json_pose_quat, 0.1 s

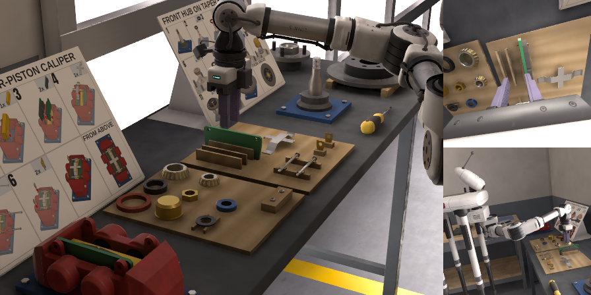R 773 -141 981, 0 1 -100, 11 -99 -1, 32. Base. Camera -45 1046 1536, 53 -75 -40, -82 -58 0
{"arm": {"position": [0.773, -0.141, 0.981], "rotation": [0.004, -0.999, -0.055, 0.001], "gripper": 0.032}, "base": [0.000, 0.000, 0.000]}

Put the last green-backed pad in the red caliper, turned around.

{"arm": {"position": [0.779, -0.164, 0.972], "rotation": [0.001, -0.999, -0.054, 0.000]}}
